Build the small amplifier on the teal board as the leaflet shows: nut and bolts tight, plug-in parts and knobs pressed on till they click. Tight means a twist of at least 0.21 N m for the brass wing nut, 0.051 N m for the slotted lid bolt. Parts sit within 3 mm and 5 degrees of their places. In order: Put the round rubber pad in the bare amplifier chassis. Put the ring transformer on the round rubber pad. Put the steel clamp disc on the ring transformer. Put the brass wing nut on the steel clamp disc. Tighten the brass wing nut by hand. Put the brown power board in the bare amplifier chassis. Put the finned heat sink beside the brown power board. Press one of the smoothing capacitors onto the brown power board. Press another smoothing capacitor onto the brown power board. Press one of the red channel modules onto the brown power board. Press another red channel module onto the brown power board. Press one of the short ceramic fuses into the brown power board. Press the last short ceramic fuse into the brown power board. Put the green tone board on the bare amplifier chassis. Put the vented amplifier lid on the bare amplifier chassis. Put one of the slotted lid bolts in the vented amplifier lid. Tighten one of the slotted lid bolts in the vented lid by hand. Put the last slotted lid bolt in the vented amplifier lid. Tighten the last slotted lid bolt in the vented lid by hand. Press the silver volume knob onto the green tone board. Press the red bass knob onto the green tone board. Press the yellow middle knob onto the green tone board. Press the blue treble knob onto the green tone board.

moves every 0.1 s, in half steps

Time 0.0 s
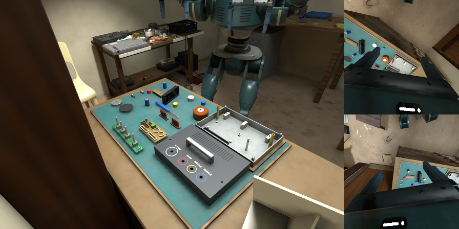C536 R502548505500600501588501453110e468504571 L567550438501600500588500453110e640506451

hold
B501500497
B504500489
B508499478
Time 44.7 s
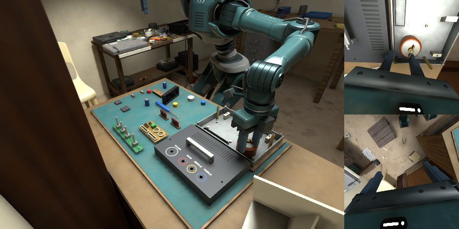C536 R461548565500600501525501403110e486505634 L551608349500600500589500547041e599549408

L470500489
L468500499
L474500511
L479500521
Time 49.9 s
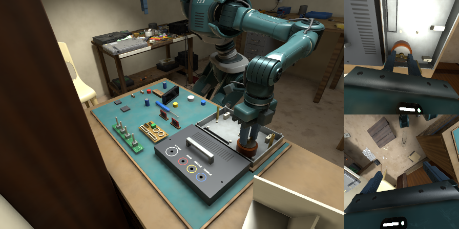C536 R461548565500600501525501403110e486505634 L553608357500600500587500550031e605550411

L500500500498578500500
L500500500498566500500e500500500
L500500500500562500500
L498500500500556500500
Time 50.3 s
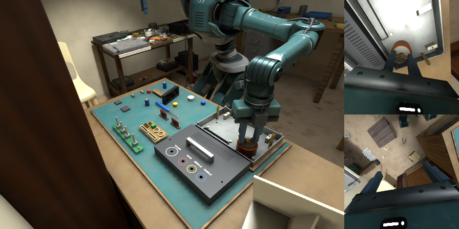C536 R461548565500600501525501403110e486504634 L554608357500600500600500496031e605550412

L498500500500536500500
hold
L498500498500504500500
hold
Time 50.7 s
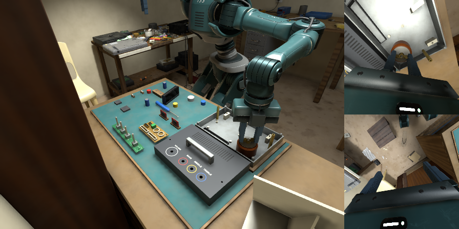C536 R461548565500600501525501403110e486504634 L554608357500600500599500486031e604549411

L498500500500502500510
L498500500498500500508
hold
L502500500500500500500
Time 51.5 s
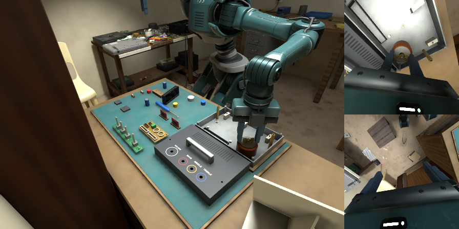C536 R461548565500600501525501403110e486504634 L553607357500600500599500485039e604549411

L496446502500496500485e500502500
L478444509500480500500e490500494
L457460517500460500500
L439480522500444500500
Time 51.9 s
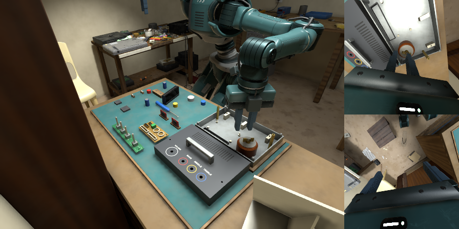C536 R461548565500600501525501403110e486504634 L549597358500600500600500500024e603549410

L431498528502436500500
L425504530502432502500
L427506530500430502500e465496481
L427506530500430500500e461500481
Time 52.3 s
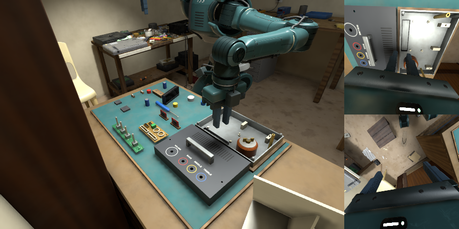C536 R461548565500600501525501403110e486504634 L532598365500600500585500552024e596547406

L425506530502430500500
L425506530502430502500
L427506530500430502500
L427506530500430500500
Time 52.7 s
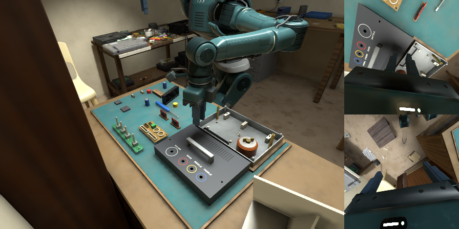C536 R461548565500600501525501403110e486504634 L518599371500600500555500584024e586545402

L427506530502430500500
L427506528502430502500
L427504528500432502500
L425504530500430500500
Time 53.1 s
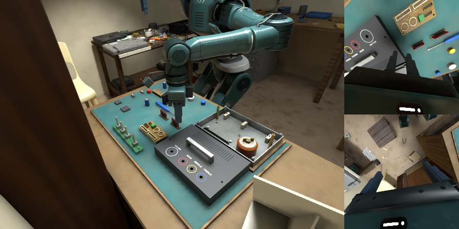C536 R461548565500600501525501403110e486504634 L501600378500600500501500600024e574543399

L427506530500430500500
L427506530500432500500
L427508528500432502500
L435516526500438502500e440490502
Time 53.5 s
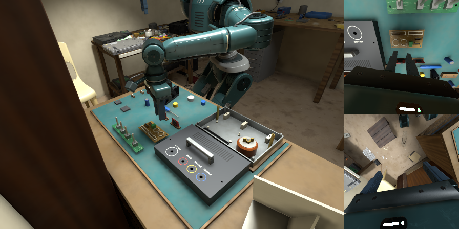C536 R461548565500600501525501403110e486504634 L486602384500600500453500588024e561541398

L449526520500450500500
L468536513500470500500
L488542506500488500500
L498530500500496502500
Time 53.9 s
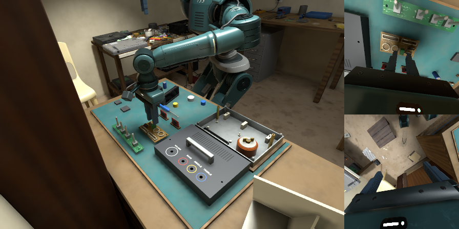C536 R461548565500600501525501403110e486504634 L480609386501600500437500578024e553541399

hold
hold
hold
hold
L500508502
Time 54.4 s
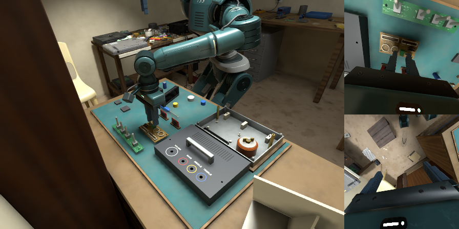C536 R461548565500600501525501403110e486504634 L480610386500600500437500578024e553541399

L500516502
L500522502
L500518500500502500500
L500510500
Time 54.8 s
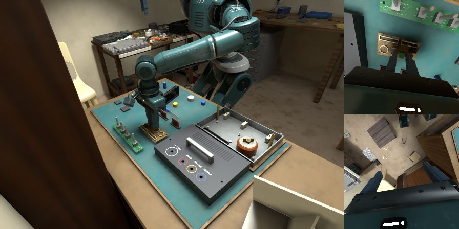C536 R461548565500600501525501403110e486504634 L480614387500600500437500578024e552542399

hold
hold
L500500502500500500476
hold
L500500500
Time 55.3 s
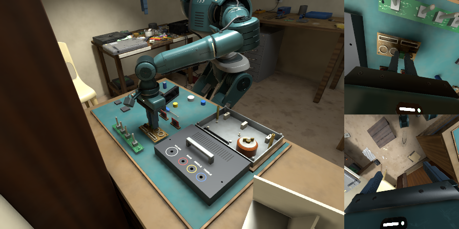C536 R461548565500600501525501403110e486504634 L480614387500600500438500578017e552542399

hold
hold
hold
L500470500
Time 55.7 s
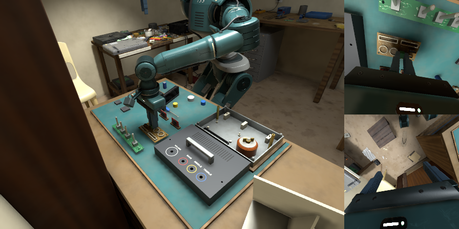C536 R461548565500600501525501403110e486504634 L480614387500600500438500578011e552542399

L504442500
L524426499
L552430498
L590448495
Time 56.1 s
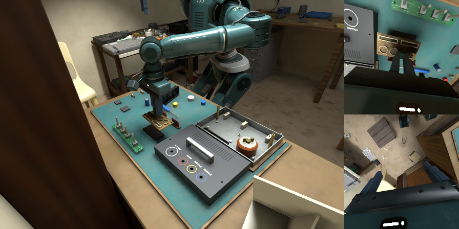C536 R460548565500600501525501403110e486504634 L485601386500600500438500578011e559540398

L616468494
L628480494
L632482496
L632484496e615534540
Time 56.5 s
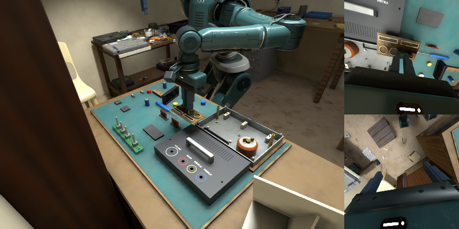C536 R461548565500600501525501403110e486504634 L511595385499600500438500578011e584544402

L630486494e603538545
L618494496e589536549
L602504497500498498500
L570524498
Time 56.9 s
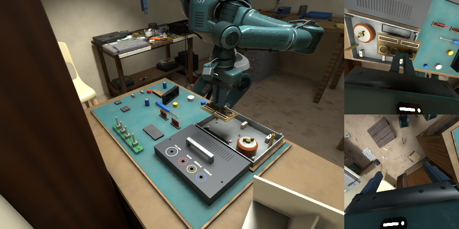C536 R461548565500600501525501403110e486504634 L538594384499600500437500577011e604552412

L538544499500500498500
L514554498
L504554498
L500554500e502504502
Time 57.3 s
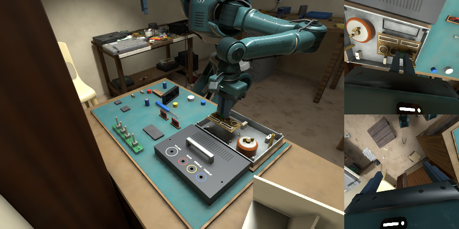C536 R461548565500600501525501403110e486504634 L541605384501600500437500578011e609552415

L500550500e502506502
L498530500e502508502
L500510500e498504500
hold
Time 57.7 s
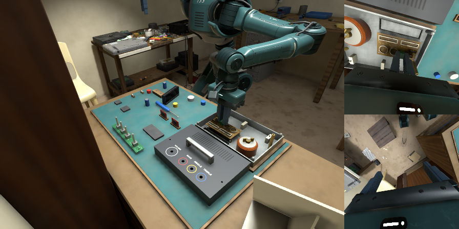C536 R461548565500600501525501403110e486504634 L541611384500600500437500578011e609553415

L500500500
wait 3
L502502500
L504506500500502502500
L504508500
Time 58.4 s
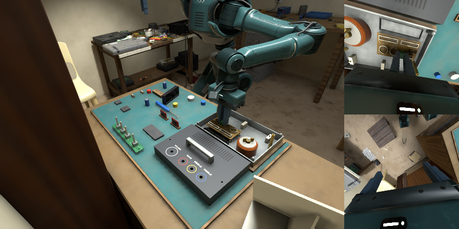C536 R461548565500600501525501403110e486504634 L541611384500600500438500578011e609553415

L502510500
L500512500
L498512500
L500508500
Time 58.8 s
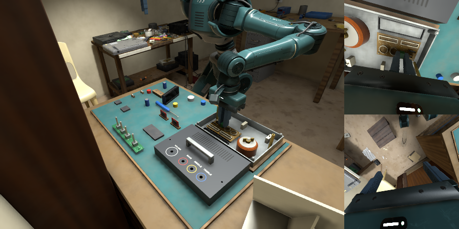C536 R461548565500600501525501403110e486504634 L541613384499600500438500578011e609553415

hold
hold
L500502500500500500510
L500502500500500500508
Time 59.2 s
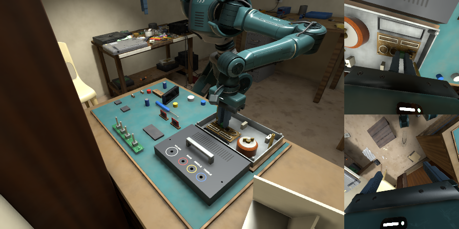C536 R461548565500600501525501403110e486504634 L541614384499600500438500578017e609553415

hold
hold
L500500500
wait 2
L500474500
L498446502
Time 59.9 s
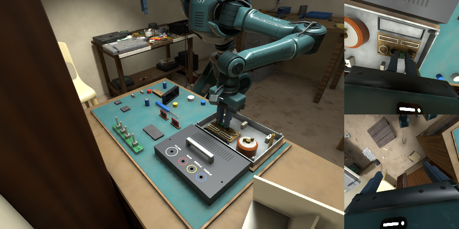C536 R461548565500600501525501403110e486504634 L541612384499600500438500578019e609553415

L487430518500498500500
L471436535500494500513e486502490
L446454562500490500500e473500479
L427474582502488498500e455490467
